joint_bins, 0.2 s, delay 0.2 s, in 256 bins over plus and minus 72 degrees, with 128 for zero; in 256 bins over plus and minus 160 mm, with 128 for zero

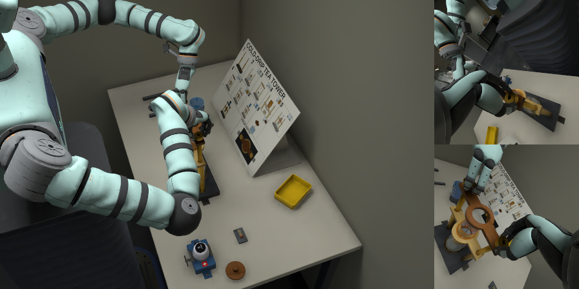R joints 51 29 -60 113 60 -102 92, 417 -4 1055, -1 0 -100, 93 36 0, 20, tips 14 23 104, 18 56 105, 3 56 105. L joints 57 51 -60 90 137 -91 -50, 419 147 1055, 0 0 -100, 48 88 0, 20, tips 11 -23 104, 18 -57 105, 2 -55 105. Torso joints 414. Base. Camera 172 -863 2012, 22 63 -75, 94 -35 -1

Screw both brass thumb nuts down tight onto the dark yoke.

128 126 128 127 128 123 134 19 128 128 128 128 128 128 128 128 128 129 127 127 127 129 125 126 16 129 128 127 128 128 128 128 128 128 128 128 128 128
